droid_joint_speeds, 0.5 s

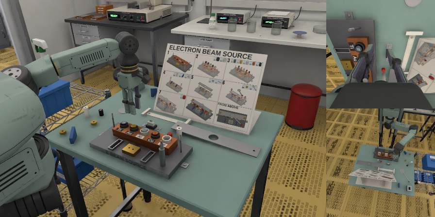R joints -62 107 81 92 73 98 57, 734 123 101, 0 0 -100, 100 0 0, 34. Torso joints 617. Base. Camera 40 -482 595, 72 49 -49, 54 -84 -5

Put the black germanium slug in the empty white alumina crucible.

[-0.12, -0.07, 0.06, -0.42, 0.13, 0.05, 0.56, 0.71, 0.000, 0.000, 0.000, 0.000]
